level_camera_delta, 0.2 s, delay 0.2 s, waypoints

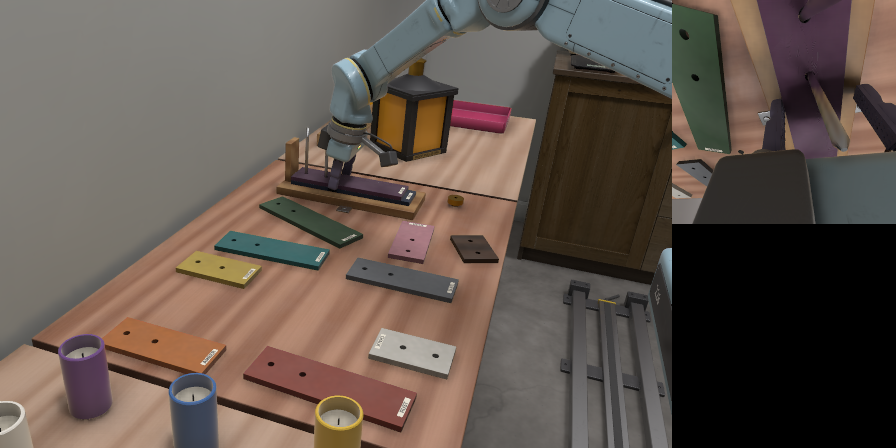R 19 421 1035, -17 98 6, 34 0 94, 68. Base. Camera 459, 2 44 90, 100 -5 0

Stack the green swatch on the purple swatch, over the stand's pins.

R498484496
